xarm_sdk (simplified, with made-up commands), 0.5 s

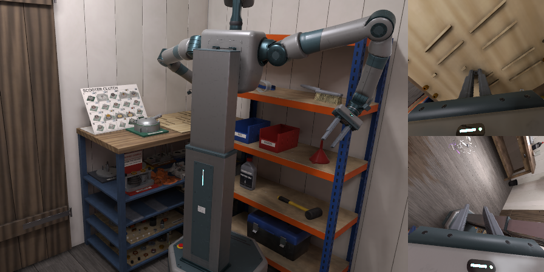R 17 -530 1044, -64 30 -71, -31 74 60, 42. L 526 523 881, 0 0 -100, 67 74 0, 13. Base. Camera -1514 -884 1470, 80 53 -28, 56 -82 4
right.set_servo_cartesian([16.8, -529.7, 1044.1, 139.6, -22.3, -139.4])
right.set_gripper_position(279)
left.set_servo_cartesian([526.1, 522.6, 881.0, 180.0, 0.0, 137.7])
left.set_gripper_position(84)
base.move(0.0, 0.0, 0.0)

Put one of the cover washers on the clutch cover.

right.set_servo_cartesian([16.9, -529.4, 1044.2, 139.7, -22.2, -139.5])
right.set_gripper_position(283)
left.set_servo_cartesian([497.2, 533.8, 922.8, 180.0, -0.2, 136.7])
left.set_gripper_position(0)
base.move(0.1, 0.0, 0.0)
